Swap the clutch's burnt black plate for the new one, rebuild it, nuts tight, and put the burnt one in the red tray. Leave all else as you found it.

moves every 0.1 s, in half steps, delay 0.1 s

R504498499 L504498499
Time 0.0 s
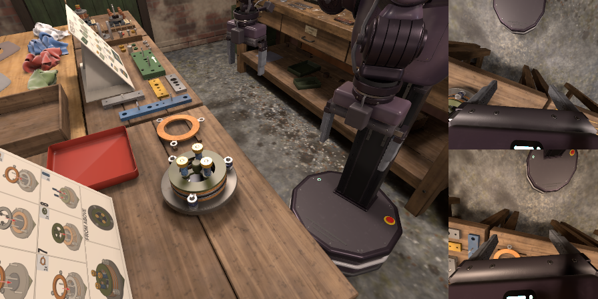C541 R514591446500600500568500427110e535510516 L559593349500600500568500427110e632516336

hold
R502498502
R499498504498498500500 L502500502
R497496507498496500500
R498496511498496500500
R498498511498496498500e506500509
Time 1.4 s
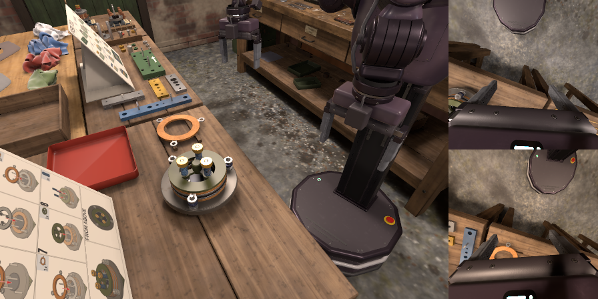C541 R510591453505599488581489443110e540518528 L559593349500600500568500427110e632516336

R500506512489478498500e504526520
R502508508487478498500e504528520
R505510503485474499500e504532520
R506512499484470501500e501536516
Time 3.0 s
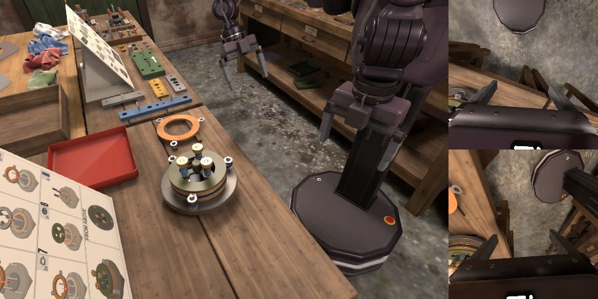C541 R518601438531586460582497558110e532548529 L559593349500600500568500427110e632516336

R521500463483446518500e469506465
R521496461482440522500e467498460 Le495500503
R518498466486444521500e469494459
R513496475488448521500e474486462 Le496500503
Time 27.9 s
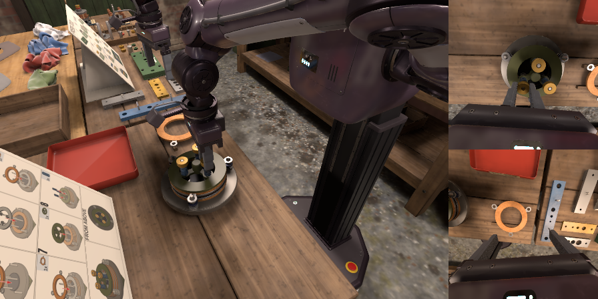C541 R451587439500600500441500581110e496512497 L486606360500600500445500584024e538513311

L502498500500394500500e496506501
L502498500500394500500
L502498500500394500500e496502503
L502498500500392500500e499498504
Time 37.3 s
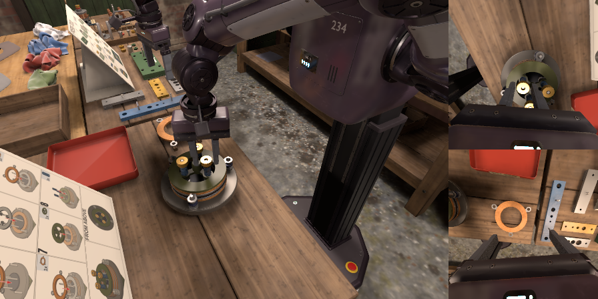C541 R450587439500600500441500581110e496512497 L485606360500600500404500528034e541505317

L504500499500606500500
L502500500500606502500
L502498500500606500500e507478525
L502498500500606500500
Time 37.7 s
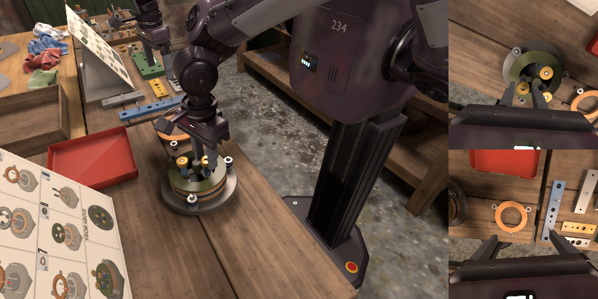C541 R450587439500600500441500581110e496512497 L485606360500600500455500589034e543499322

L504498499500608500500
L504498499500608502500
L504498499500606500500e500494510
L504498497500606500500e496502501
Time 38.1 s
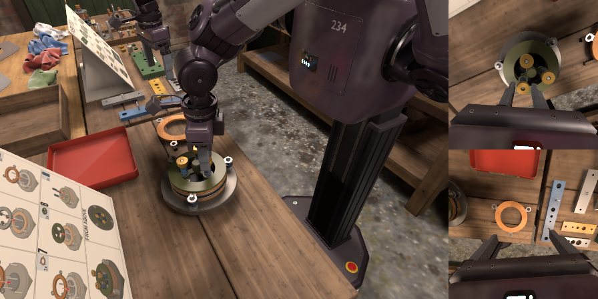C541 R451587439500600500441500581110e496512497 L486605360500600500535500594034e544495326

L502500498502606500500e496504499
L502500498500606500500e497500505
L502498500500606500500e497502505
L504498501500606500500e496504499
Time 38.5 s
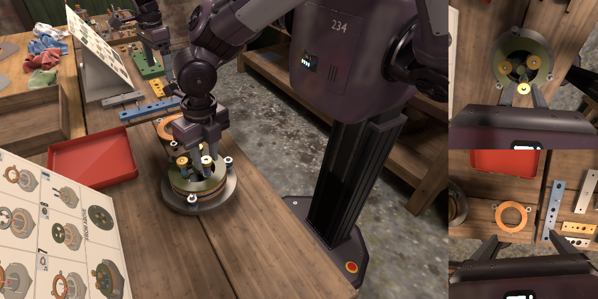C541 R450587439500600500441500581110e496512497 L485606359500600500593500538034e544495326

L504498501500608500500e496500503
L502500500500608500500e496500503
L502500498500606500500e496504499
L502498500500606500500e499500504
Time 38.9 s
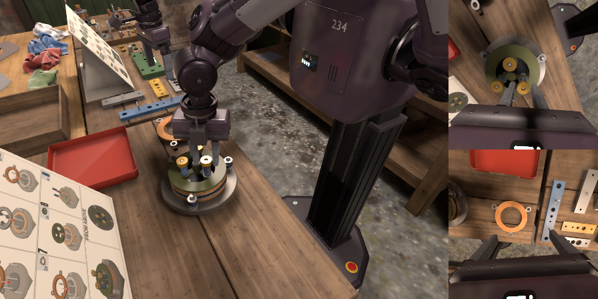C541 R450587439500600500441500581110e496512497 L485606360500600500590500457034e544495326

L504498499500606500500
L504498499500600500466
L504498499500558500500
L502500500500506500500
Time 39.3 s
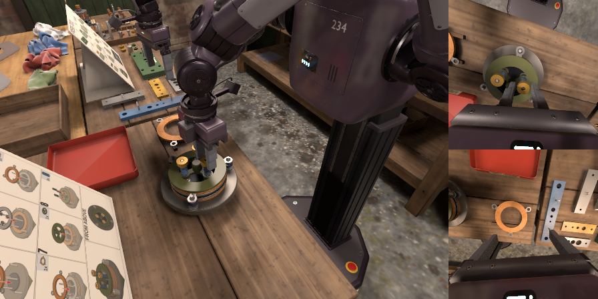C541 R451587439500600500441500581110e496512497 L486605360500600500554500416034e546492330

L502500498500452500500
L502498498500410500500
L502498500500394502500
L502498500500394502500
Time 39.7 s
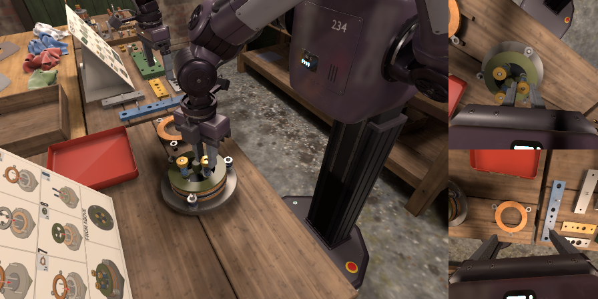C541 R450587439500600500441500581110e495512497 L486606360500600499591500458026e544496325

L502498500502394500500
L502498500502392502500
L502498500500392502500e490524480
L502498500500394500500
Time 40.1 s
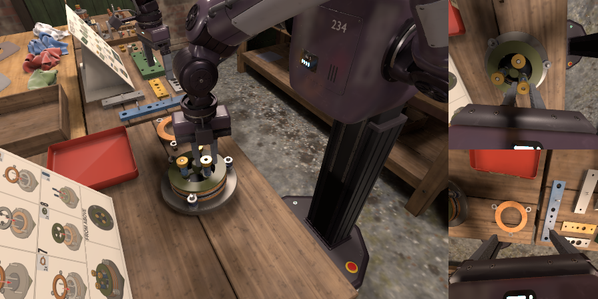C541 R450587439500600500441500581110e496512497 L486606360500600500592500538026e542501319

L502498500500394500500
L502498500500392502500
L502498500500394502500
L502498500500394500500e489522488
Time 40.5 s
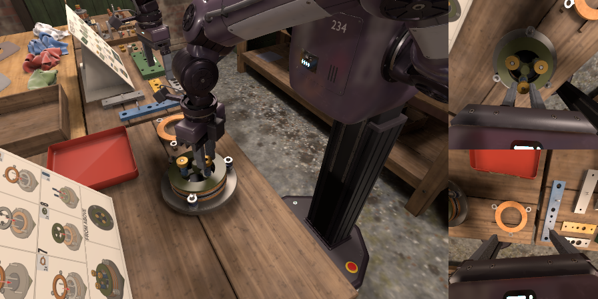C541 R450587439500600500441500581110e496512497 L486606360500600500535500594026e540508314

L502498500500392500500
L502498500500392500500
L502498500500394500500
L502498500500394500500e493520493
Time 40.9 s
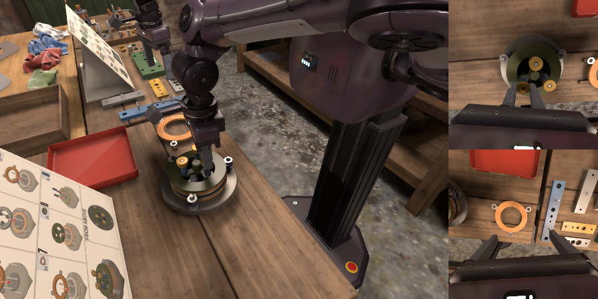C541 R451587439500600500441500581110e496512497 L486605359500600500445500584026e538513311

L502498500500394500500e498502502
L502498500500394500500e496500503
L502498500500392500500e499496504
L502498500500392500500
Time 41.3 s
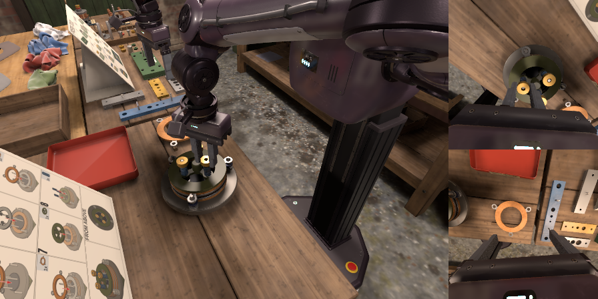C541 R451587439500600500441500581110e496512497 L486605359500600500401500516026e538513311

L502498500500394500500e499498504
L502496500500394500500e499496504
L502496500500394500500e499498504
L502496500500394500500e498500502
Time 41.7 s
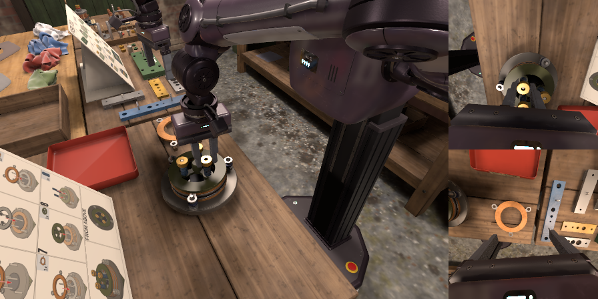C541 R450587439500600500441500581110e496512497 L486605359500600500415500447026e538513311

L504496499500394500500e498498502
L504496499500392500500e498498502
L504496499500392500500
L502498500500400500500
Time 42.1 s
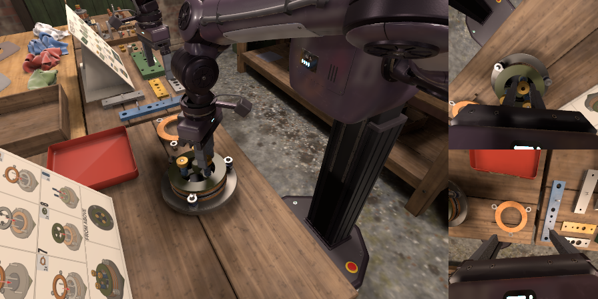C541 R451587439500600500441500581110e496512497 L486604360500600500491500400026e538514310

L502498498500440500500e495512497
L504498499500480502500
hold
hold
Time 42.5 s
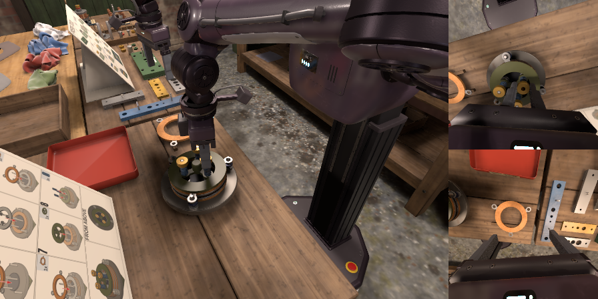C541 R451587439500600500441500581110e496512497 L486604360500600500509500400026e538515309

L502488500e502488508
L504476497500502500500e506476511
L507470495500508500500e514470509
L513470491500518500500e519472502
